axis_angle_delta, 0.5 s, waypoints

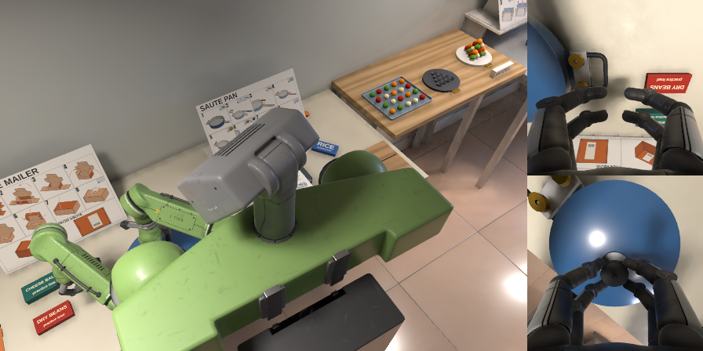R 459 181 939, 0 0 -100, 83 -56 0, 25, tips 19 -22 147, 18 19 147, -18 19 147, -18 -19 147. L 457 411 941, 4 0 -100, -7 100 0, 21, tips 18 19 130, 18 -18 130, -18 -17 130, -18 18 130. Base. Camera -265 161 2041, 58 -28 -77, -47 -88 -3

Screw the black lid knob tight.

right position: 0.0 0.0 -0.2; rotation: 0.00 0.00 -1.00 65.3; gripper: 0.3; thumb: 0.0 3.6 -1.9; index: 0.0 -4.5 -2.9; middle: 0.0 -4.4 -2.9; ring: 0.0 4.5 -2.9
left position: 0.0 -0.1 0.1; rotation: 0.26 0.76 0.60 0.4; gripper: 2.1; thumb: 0.0 0.0 0.0; index: 0.0 0.0 0.0; middle: 0.0 0.0 0.0; ring: 0.0 0.0 0.0
base: 0.0 0.1 0.0
